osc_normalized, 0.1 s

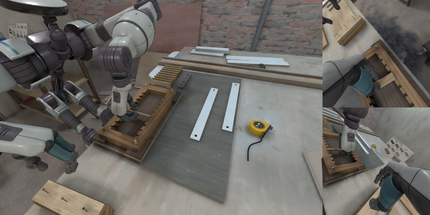R 656 -438 184, 0 0 -100, 86 51 0, 53, tips 21 21 153, 30 94 155, 6 95 155. L 656 -113 95, 4 55 -83, -1 83 55, 0, tips 22 -47 153, 30 -68 154, 6 -68 154. Base. Camera 1013 -480 525, -38 66 -65, 89 44 -8

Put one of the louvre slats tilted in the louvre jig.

[0.000, 0.000, 0.000, 0.000, 0.000, 0.000, 0.11, 0.000, 0.000, 0.000, 0.000, 0.000, 0.000, 0.000, 0.000, 0.000, 0.005, 0.015, -0.015, 0.011, 0.033, 0.034, 1.00, 0.000, 0.000, 0.000, 0.000, 0.000, 0.000, 0.000, 0.000, 0.000, 0.000, 0.000, 0.000]
